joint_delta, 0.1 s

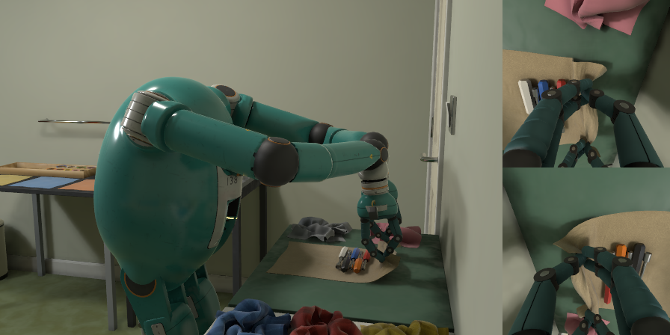R joints 77 35 -68 83 70 -84 -117, 524 -79 874, 14 0 -99, -99 0 -14, 0, tips 0 -9 146, 12 2 146, -12 3 147. L joints 72 31 -59 84 -118 90 61, 523 66 875, 16 0 -99, 99 0 16, 0, tips 0 1 143, 12 1 145, -12 3 144. Torso joints 486. Base. Camera 572 -1354 1299, -27 95 -17, 96 27 -1

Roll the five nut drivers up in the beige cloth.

R499506499520491498520501t500523487i500484492m500483491 L496509500524492500513501t500486491i500513493m500510495 B500500500
